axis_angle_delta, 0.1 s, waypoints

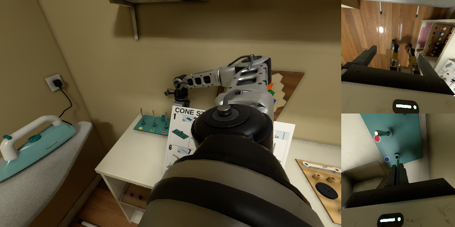R 260 -616 105, -1 0 -100, 5 -100 0, 7. L 340 148 309, 0 0 -100, 0 -100 0, 110. Base. Head -66 35. Camera 76 -80 539, 33 -74 -58, -91 -41 0

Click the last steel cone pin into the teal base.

right position: 0.5 0.2 -0.2; rotation: -0.24 -0.32 -0.92 0.1; gripper: 0.0
left position: 0.0 0.0 0.0
base: 0.0 0.0 0.0
head: 0.1 0.0
